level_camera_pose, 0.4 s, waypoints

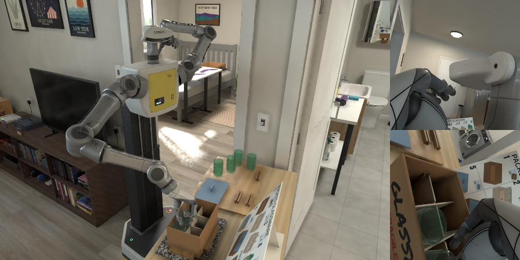R -36 781 836, 0 92 -40, 99 6 15, 5, tips 16 35 134, 17 66 135, 7 47 78, -11 44 70. L -173 225 1612, -22 48 -85, -75 47 46, 104, tips 9 10 133, 25 -112 135, 6 -113 135, -11 -113 131. Camera 904, 0 41 91, 100 0 0
R491695459500592460599506515005t500500500i500500500m500500500r500500500 L457556653478548415425547546104t500500500i500500500m500500500r500500500

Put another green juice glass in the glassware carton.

R495688468504592460597506523006t500499500m500500502r500500501
